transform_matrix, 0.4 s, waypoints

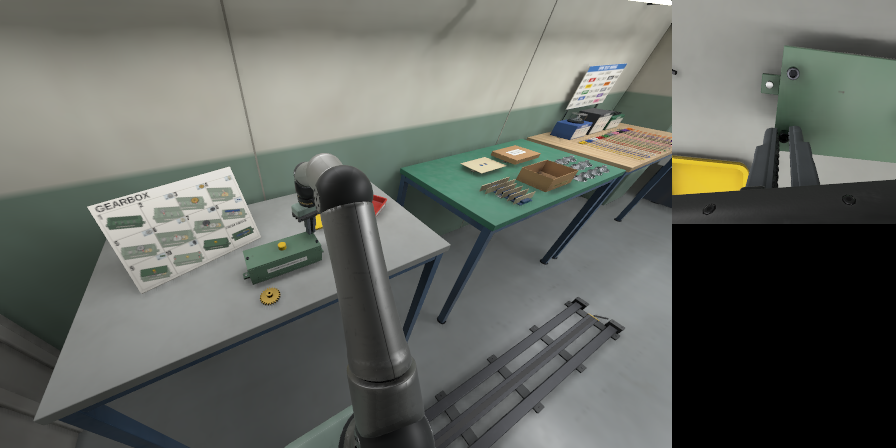R 648 -103 96, 0 0 -100, -21 98 0, 9. Base. Camera 10 111 650, 70 -35 -62, -45 -90 0
matrix: -0.978 -0.207 0.004 0.648 -0.207 0.978 0.000 -0.103 -0.003 -0.001 -1.000 0.096; gripper: 0.009
base: 0.000 0.000 0.000

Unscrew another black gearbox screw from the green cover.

matrix: -0.393 -0.919 0.004 0.647 -0.919 0.393 0.002 -0.102 -0.004 -0.003 -1.000 0.096; gripper: 0.000
